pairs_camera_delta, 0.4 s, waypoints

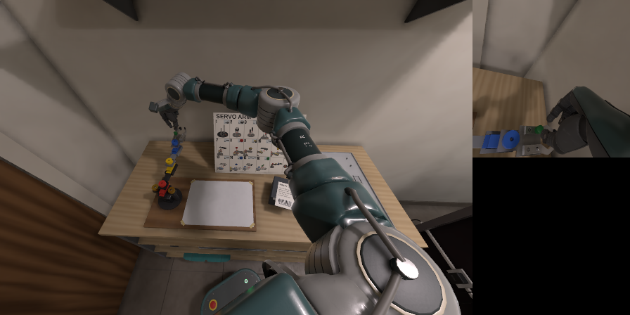R -276 -135 686, 0 64 77, -83 -42 35, 5, tips 15 32 124, 15 61 125, 7 43 74, -10 40 66, -21 39 60. Base. Head -29 50. Camera 684, 0 -64 -77

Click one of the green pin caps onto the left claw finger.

position x=+0 y=+5 z=+6 rotation rx=+0.0 ry=+0.1 rz=+0.0 grip=-5 thumb thumb_x=+0 thumb_y=+6 thumb_z=+0 index index_x=+1 index_y=-8 index_z=+0 middle middle_x=+0 middle_y=+0 middle_z=+0 ring ring_x=+0 ring_y=+0 ring_z=-1 little little_x=+0 little_y=+0 little_z=+0 | base forward=+0 left=-1 turn_left=+0.0 | head pan=+0.1 tilt=+0.0
